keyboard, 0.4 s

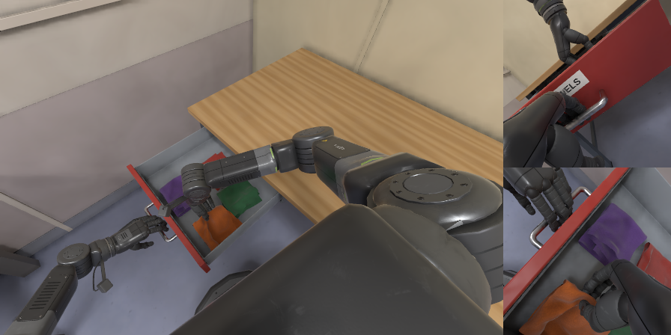R -145 683 269, 34 88 -33, -63 47 62, 0, tips 16 45 121, 21 60 125, 4 60 124, -13 56 122, -28 57 109. L -316 742 226, 31 91 28, -67 42 -61, 56, tips 15 -11 124, 21 -82 126, 4 -82 125, -13 -83 122, -28 -85 109. Base. Head -34 54. Camera 1414, 1 82 57, 100 -1 0

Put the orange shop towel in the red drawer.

R> a19 f24 w20 x1
